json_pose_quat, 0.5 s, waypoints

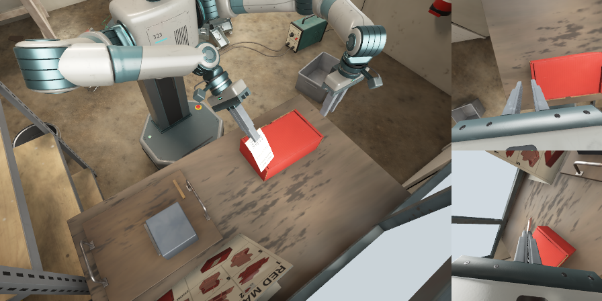R 684 -75 214, 74 11 -66, -64 -20 -74, 0. L 746 216 175, 0 0 -100, -12 -99 0, 24. Base. Camera 940 -400 811, -39 33 -86, 64 77 0
{"right": {"position": [0.684, -0.075, 0.214], "rotation": [0.296, -0.720, 0.559, -0.284], "gripper": 0.000}, "left": {"position": [0.746, 0.216, 0.175], "rotation": [0.000, -0.998, 0.060, 0.001], "gripper": 0.024}, "base": [0.000, 0.000, 0.000]}

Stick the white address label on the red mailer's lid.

{"right": {"position": [0.677, 0.057, 0.160], "rotation": [0.302, -0.589, 0.663, -0.349]}, "left": {"position": [0.745, 0.190, 0.170], "rotation": [-0.001, -0.998, 0.060, 0.001]}}
